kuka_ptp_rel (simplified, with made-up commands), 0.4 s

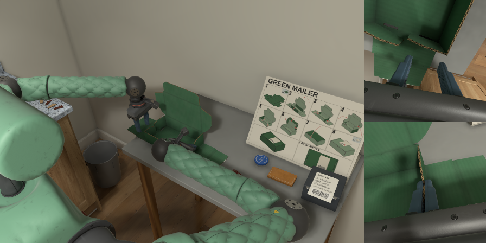R joints 64 19 -90 110 9 -91 90, 748 118 35, 82 -1 -57, -1 -100 0, 2. L joints 77 63 -88 110 81 -83 -39, 712 369 65, 0 -1 -100, -100 -7 0, 48. Torso joints 689. Base. Camera -44 -540 1007, 58 52 -63, 62 -78 -7

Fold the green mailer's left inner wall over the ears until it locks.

R: PTP_REL {A1 -0.04, A2 0.05, A3 -0.02, A4 -0.01, A5 -0.03, A6 0.09, A7 0.03}
R: GRIP(0.0)
L: PTP_REL {A1 -1.05, A2 1.11, A3 1.67, A4 -3.83, A5 1.93, A6 0.38, A7 21.34}
L: GRIP(53.6)
